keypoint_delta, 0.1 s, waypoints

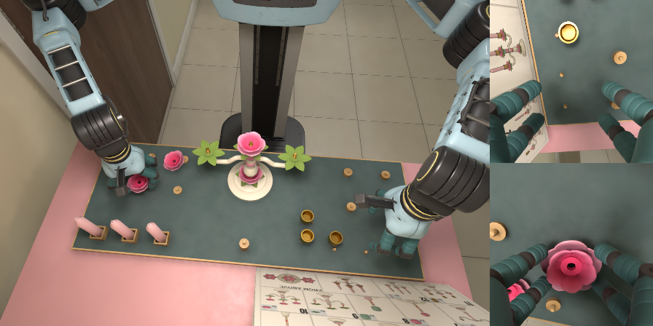R -263 644 308, 0 100 0, -97 0 -23, 41, tips 19 -29 131, 19 29 131, -19 28 131, -19 -28 131. L 264 558 163, 0 100 0, 17 0 98, 56, tips 19 36 131, 19 -36 131, -19 -36 131, -19 36 131. Base. Camera 696, -1 87 48, 100 1 0

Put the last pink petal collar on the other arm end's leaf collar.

R501494499484500497513499504t500503499i500494499m500495499r500505499 L500500500501501504499501496t500501500i500499500m500499500r500501500 B501500500
